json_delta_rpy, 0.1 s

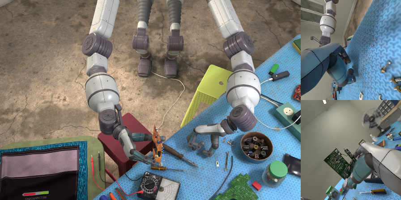R 1138 41 165, 12 99 -5, 97 -10 20, 69, tips 21 -5 154, 21 119 155, 8 49 133. L 1060 208 12, 61 -27 -75, 42 91 1, 12, tips 24 -35 133, 26 -81 135, 8 -54 93. Camera 1746 44 1397, -56 -3 -83, -6 100 0

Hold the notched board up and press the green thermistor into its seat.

{"right": {"position": {"x": 0.0, "y": 0.1, "z": 0.0}, "grip": 0.45}, "left": {"position": {"x": 0.0, "y": 0.1, "z": 0.0}, "grip": 0.11}}
